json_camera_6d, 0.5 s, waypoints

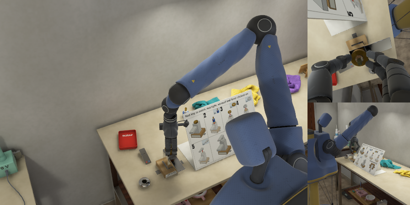R 79 212 1554, 3 77 64, 4 64 -77, 38, tips 0 -31 175, 15 30 177, -15 30 178. Camera 1316, -2 -77 -64
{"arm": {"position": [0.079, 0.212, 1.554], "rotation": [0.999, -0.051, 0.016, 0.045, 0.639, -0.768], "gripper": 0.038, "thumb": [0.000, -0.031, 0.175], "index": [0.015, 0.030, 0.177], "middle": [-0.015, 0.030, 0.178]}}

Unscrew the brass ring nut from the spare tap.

{"arm": {"position": [0.078, 0.214, 1.553], "rotation": [0.500, -0.564, 0.657, 0.866, 0.302, -0.400], "gripper": 0.024, "thumb": [0.000, 0.005, 0.159], "index": [0.015, 0.001, 0.166], "middle": [-0.015, 0.000, 0.166]}}
